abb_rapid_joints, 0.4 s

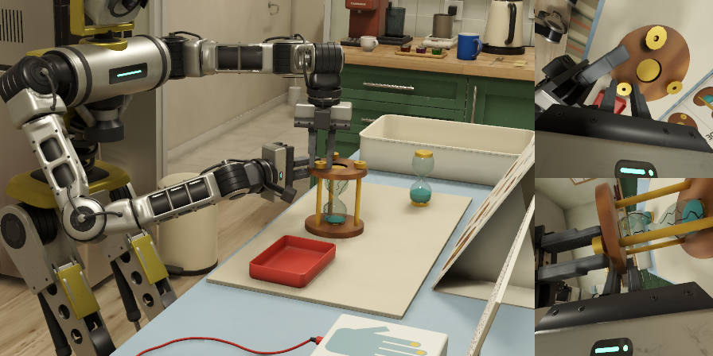R joints 33 7 -40 89 -93 35 35, 502 130 940, 31 95 0, 0 0 -100, 12. L joints 94 19 -82 67 -90 99 167, 539 95 962, 0 0 -100, 89 46 0, 23. Torso joints 348. Base. Camera 1401 -1405 1451, -53 80 -29, 83 56 3
T_ROB_R: MoveAbsJ [33.0,7.0,-39.6,88.6,-93.3,35.5,35.4], vmax, fine, tool0;
T_ROB_R: g_MoveTo 11.7;
T_ROB_L: MoveAbsJ [93.8,18.5,-82.5,67.4,-89.9,99.2,166.7], vmax, fine, tool0;
T_ROB_L: g_MoveTo 23.3;
Set_torso [348.0];
Set_base [0.0,0.0,0.0];

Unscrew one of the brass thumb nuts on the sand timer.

T_ROB_R: MoveAbsJ [33.0,6.9,-39.5,88.5,-93.1,35.5,35.1], vmax, fine, tool0;
T_ROB_R: g_MoveTo 0.1;
T_ROB_L: MoveAbsJ [93.8,18.3,-82.5,66.6,-89.6,99.6,165.7], vmax, fine, tool0;
T_ROB_L: g_MoveTo 34.3;
Set_base [-0.2,0.0,0.0];
